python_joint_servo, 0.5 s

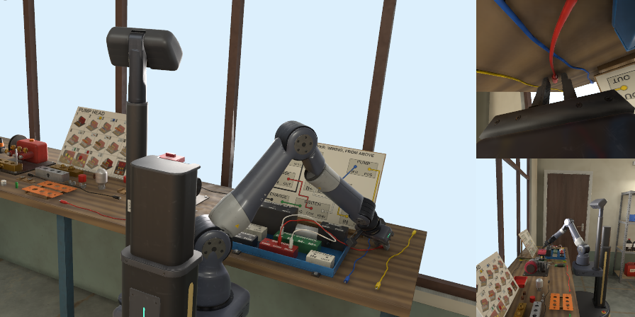R joints 45 45 82 59 19 106, 551 -406 16, 66 -27 -70, 37 93 0, 24. Torso joints 364. Base. Camera -979 -548 674, 88 40 -26, 43 -90 7
arm.servo_j([0.790, 0.786, 1.426, 1.033, 0.336, 1.843])
arm.gripper.move(0.024)
torso.move(0.364)
base.move(0.000, 0.000, 0.000)

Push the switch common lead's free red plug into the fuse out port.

arm.servo_j([0.790, 0.791, 1.420, 1.010, 0.342, 1.868])
arm.gripper.move(0.000)
